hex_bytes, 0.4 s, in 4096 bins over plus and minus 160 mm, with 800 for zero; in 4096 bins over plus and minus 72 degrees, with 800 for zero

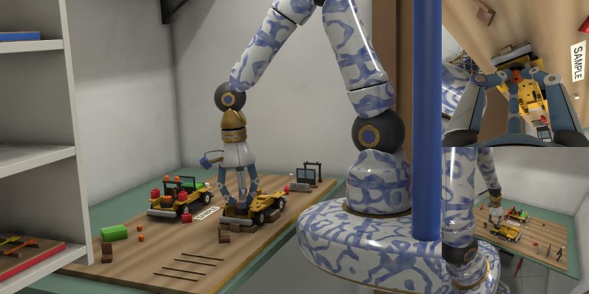R 25 392 1292, 5 100 0, -12 0 99, 17, tips 0 -15 146, 16 10 145, -15 5 146. Base. Camera 471, -1 20 98, 100 6 0

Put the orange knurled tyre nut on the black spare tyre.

8018098037F57FDD2CFCE8008008008007E980D800800800800800800
